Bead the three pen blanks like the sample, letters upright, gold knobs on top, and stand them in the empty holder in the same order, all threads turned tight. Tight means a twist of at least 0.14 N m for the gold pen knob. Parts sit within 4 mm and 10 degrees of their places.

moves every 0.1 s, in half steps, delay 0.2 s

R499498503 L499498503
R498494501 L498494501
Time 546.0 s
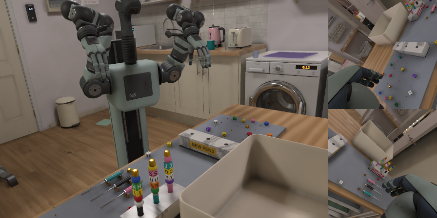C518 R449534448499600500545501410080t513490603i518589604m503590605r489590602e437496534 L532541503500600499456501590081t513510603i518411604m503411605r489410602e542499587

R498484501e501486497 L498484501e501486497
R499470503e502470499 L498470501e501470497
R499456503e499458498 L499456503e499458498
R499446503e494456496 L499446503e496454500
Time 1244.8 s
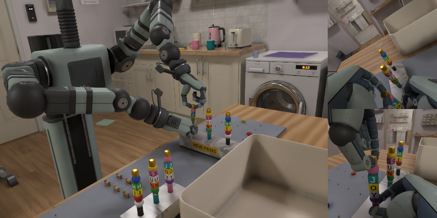C518 R517586442546567558579500438002t514529604i513549605m506538552r492536547e413537399 L520566442487597478413500549003t515474591i515453592m505464554r492466549e501483524

L497498499500590500500t500493497i502507496
L497498499498590501500t500494497
L496498497498588501500t500496498i500505498
L497500499500574500500
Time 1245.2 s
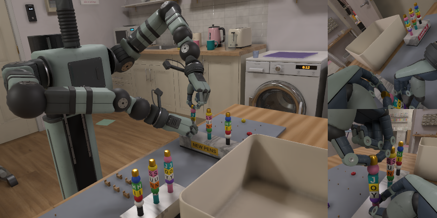C518 R517586442546567558579500438002t513529604i513549605m506538552r492536547e413537399 L519566442476597490461500592004t515474590i517453592m505463553r492465548e509490533

L496500500500556500500t500497498i500503498
L495500503500532500500t500499499i501501499
L496500502t500501500i501500500
Li501500500
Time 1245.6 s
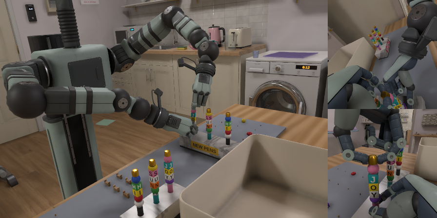C518 R517586442546567558579500438002t514529604i513549605m506538552r492536547e413537399 L519566442475597503514500599004t515474591i516453592m505463553r492464548e511495527

Lt500501500i500499500
Lt500501500
Lt500504500i500496500
Lt499507500i499491500m500501503r500501502
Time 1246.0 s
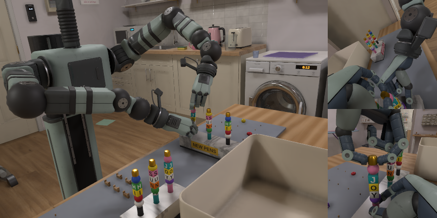C518 R517586442546567558579500438002t513529604i513549605m506538552r492536547e413537399 L519566442475597505520500598006t515475591i517452592m505463553r492464548e511496526

Lt499509501i498489500m500500505r500501504
Lt499504500m500500505r500501505
Lt500500499i498496500m500500505r500501505
Lt500497499i498499499m500500504r500501504
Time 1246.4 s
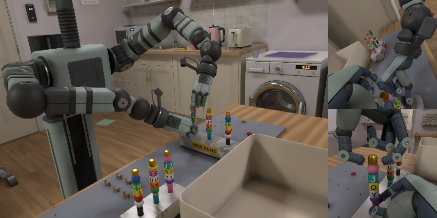C518 R517586442546567558579500438002t513529604i513549605m506538552r492536547e413537399 L519567442475597505519500598015t514482591i516444592m505463555r492465549e511496526

Lm500500504
hold
L499496503500496500500r500500501
L499494503500478500500
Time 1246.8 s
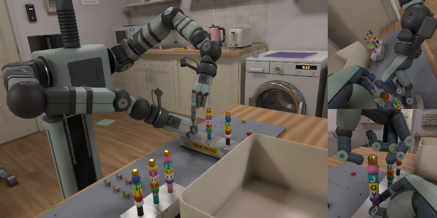C518 R517586442546567558579500438002t513529604i513549605m506538552r492536547e413537399 L519567442475597505519500598017t514481590i514441591m505463561r492466555e511496526

L499494503500454500500e501492530
L498496505500424500500
L498496505500402500500
L498496505501392497500
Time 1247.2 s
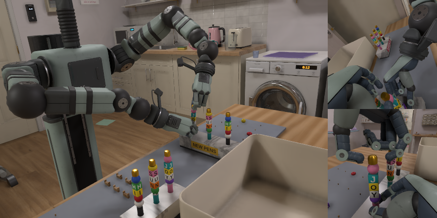C518 R517586442546567559579500438002t513529604i513549605m506538552r492536547e413537399 L519566442474597501502500600016t514481590i514440591m505463562r492466555e511494530

L499498503501392497500
L499498503501390497500
L497498504502390499500
L497500504501390497500e433482388
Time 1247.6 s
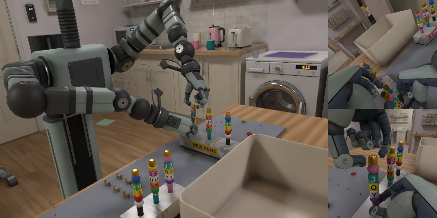C518 R517586443546567558579500438002t513529604i513549605m506538552r492536547e413537399 L519566442480597483433500574016t514481590i514440591m505463562r492466555e506487531

L497502504499394498500t500499500i500501500
L496504502499412498500
L495504503502434499500t501496499i501504499m500500499r500500499
L495504503502464499500t500498500i500502500m500501500r499500500
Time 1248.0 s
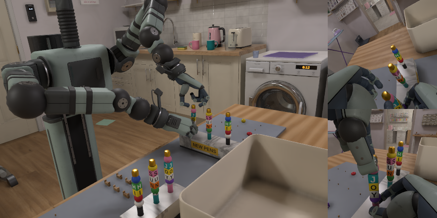C518 R517586442546567559579500438002t513529604i513549605m506538552r492536547e414537399 L520566442498596474400500505016t514481590i514441591m505463562r492466555e493482511

L497502504500488500500t500497499i500503499r500500499
Lt500501501i500500501m500500501r500500501
Lt500500501i500501500
Lt500501501i500500501
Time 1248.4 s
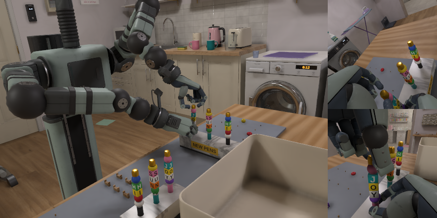C518 R517586442546567559579500438002t514529604i513549605m506538552r492536547e414537399 L519566442507597475403500474012t514478590i514443591m505464562r491466555e487484501

L500500500t500497500i500504500
Rt501509497i502490496 L503500501t501495500i501505501
Li501505500
L499498503500502500500i500505500
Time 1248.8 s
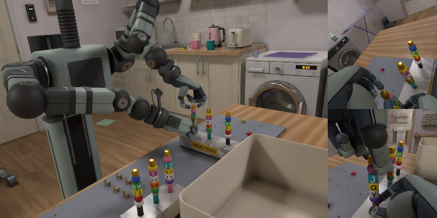C518 R517586442546567559579500438002t514529604i513549605m506538552r492536547e413537399 L520566442507597475403500475011t514478591i514444592m505463563r492466556e487484501

L499498503500520500500t500503500i501505500
L501498502500544500500i501505500
L503498501500566500500i501505500
L501498502498580501500i500505500
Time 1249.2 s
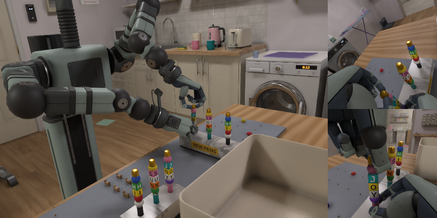C518 R517586442546567559579500438002t514529604i514548605m506538552r492536547e414537399 L520566442505597475402500480005t515474591i515450592m505463563r492466556e488484503

L500498500498588501500t500498499i500502499
L500498500499590503500t500493498i500504497m500500498r500500498
L500498500498590501500t500489496i501507495m500500497
L499498498498590501500i502508495r500500497
